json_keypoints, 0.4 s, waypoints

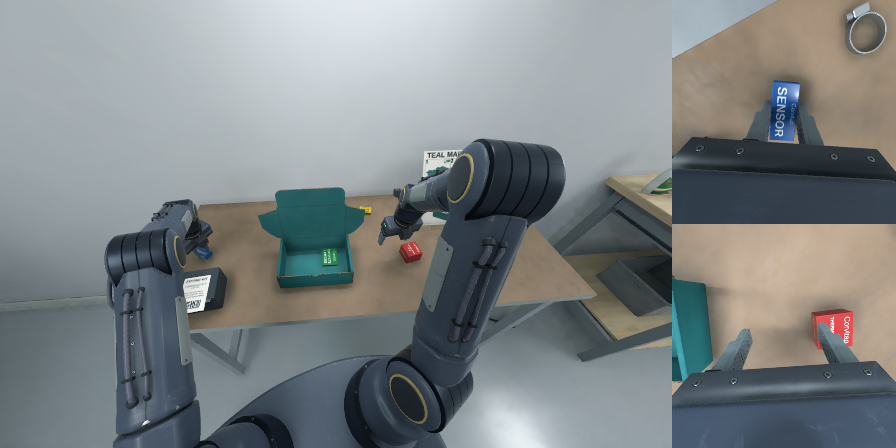R 444 -381 105, 21 -2 -98, -11 -99 -1, 81. L 685 268 29, 15 15 -98, 71 -71 0, 29. Base. Head -20 46. Camera 50 -28 699, 65 -24 -73, -34 -94 0
{"right": {"points": [419.4, -379.0, 222.3, 449.6, -330.6, 105.2, 438.7, -431.2, 104.5]}, "left": {"points": [667.1, 250.8, 146.5, 702.2, 251.2, 29.2, 667.5, 285.8, 29.1]}, "base": [0.0, 0.0, 0.000], "head": [-0.350, 0.811]}

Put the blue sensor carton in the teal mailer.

{"right": {"points": [393.3, -455.6, 206.9, 422.5, -407.0, 89.7, 414.9, -507.9, 89.6]}, "left": {"points": [609.6, 203.0, 206.2, 641.6, 198.6, 88.9, 620.8, 233.1, 88.8]}}
